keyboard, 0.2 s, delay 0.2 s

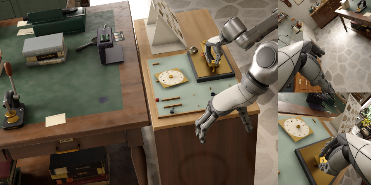R 210 1074 1605, 0 100 0, -58 -1 81, 15, tips 16 33 134, 27 63 135, 7 64 135, -11 47 60. L 128 738 782, 0 100 0, 100 0 9, 104, tips 9 10 133, 25 -112 135, 6 -113 135, -11 -113 131. Base. Camera 1172, -8 60 79, 99 13 0

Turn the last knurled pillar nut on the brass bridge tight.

R> z9 thumb -1 -5 1 index 0 5 0 middle 0 5 0
